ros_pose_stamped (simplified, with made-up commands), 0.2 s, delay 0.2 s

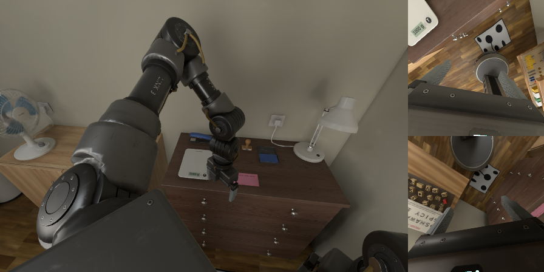R 313 -27 329, 0 0 -100, 0 100 0, 110. L 397 347 204, 0 0 -100, 0 -100 0, 110. Base. Head 52 38. Camera 100 70 758, 49 62 -61, 79 -62 0
right_pose: {position: {x: 0.3129, y: -0.0275, z: 0.3291}, orientation: {x: 0.000, y: 1.000, z: -0.001, w: 0.001}}
right_gripper: {position: 0.1100}
left_pose: {position: {x: 0.3967, y: 0.3465, z: 0.2041}, orientation: {x: 1.000, y: 0.000, z: 0.001, w: 0.001}}
left_gripper: {position: 0.1100}
base: {forward: 0.0000, left: 0.0000, turn_left: 0.000}
head: {pan: 0.907, tilt: 0.662}

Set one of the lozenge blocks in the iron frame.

right_pose: {position: {x: 0.3148, y: -0.0301, z: 0.3282}, orientation: {x: 0.000, y: 1.000, z: 0.000, w: 0.000}}
left_pose: {position: {x: 0.3999, y: 0.3444, z: 0.2039}, orientation: {x: 1.000, y: 0.000, z: 0.000, w: 0.000}}
base: {forward: -0.0001, left: 0.0000, turn_left: -0.192}
head: {pan: 0.904, tilt: 0.663}
